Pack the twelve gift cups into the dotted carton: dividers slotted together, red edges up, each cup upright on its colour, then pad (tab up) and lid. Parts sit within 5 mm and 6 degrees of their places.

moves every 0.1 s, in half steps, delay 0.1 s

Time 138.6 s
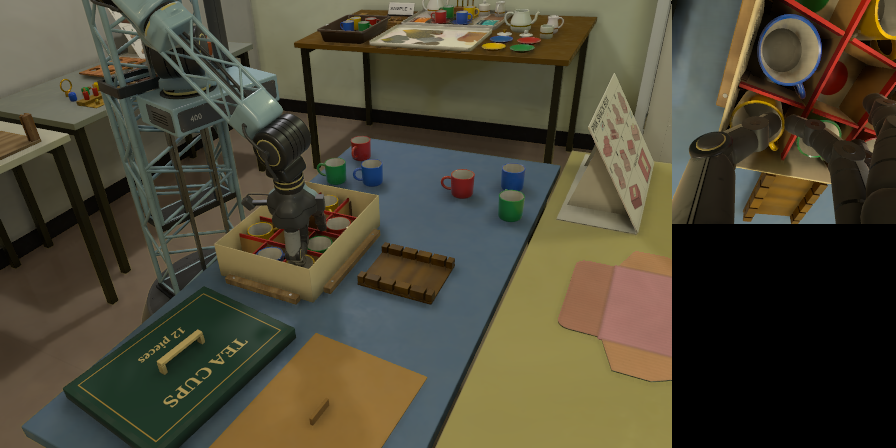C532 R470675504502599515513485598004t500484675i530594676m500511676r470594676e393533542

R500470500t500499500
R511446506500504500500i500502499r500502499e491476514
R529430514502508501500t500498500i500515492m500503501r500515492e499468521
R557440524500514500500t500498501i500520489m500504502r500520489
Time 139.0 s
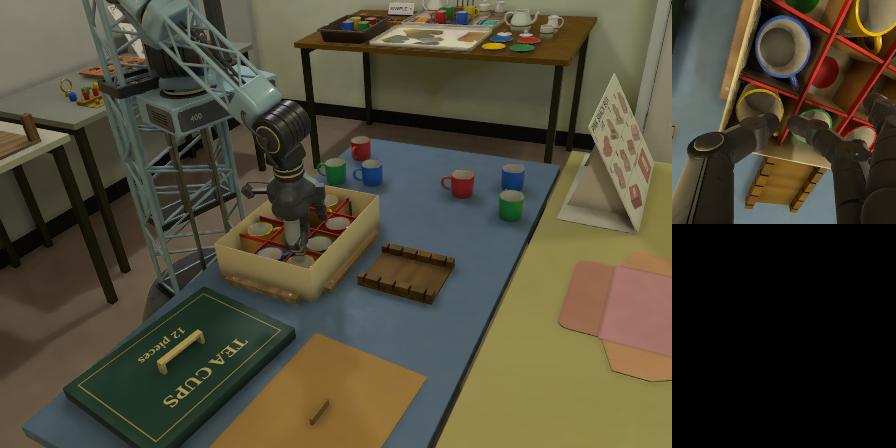C532 R473664505503599515516485597009t500482675i530598674m500514676r470598674e392528545

R586464534500518500500t500497501i500520488r500520488
R601486539500520500500i500516489m500503501r500516489
R602494542500522500500i500511492r500511492
R600498541500522500500i500506494
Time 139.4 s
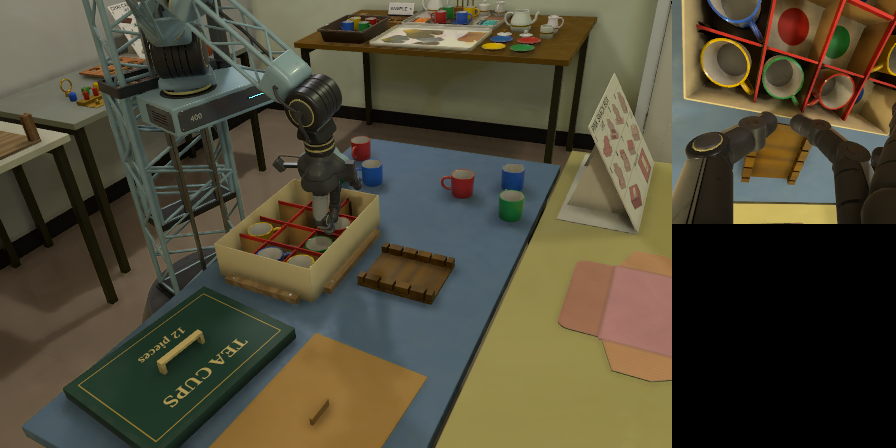C532 R493659513505599514531485594015t500480676i530622660m500518678r470622660e405525548

R602500542501520498500r500502498
R602500542499520497500i500504497r500503497
R602498542498522499500i500503497
R602498542498522499500i500505496
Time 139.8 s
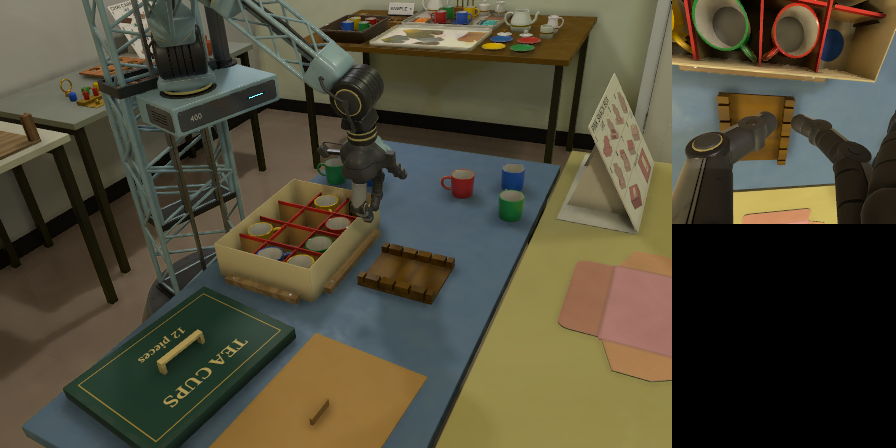C532 R515659522507599513546485588015t500480676i530623659m500518678r470622660e421527551

R602500542501522498500i500502498r500504496
R600500541501520498500
R600500541498520499500
R601500544498522499500r500504496
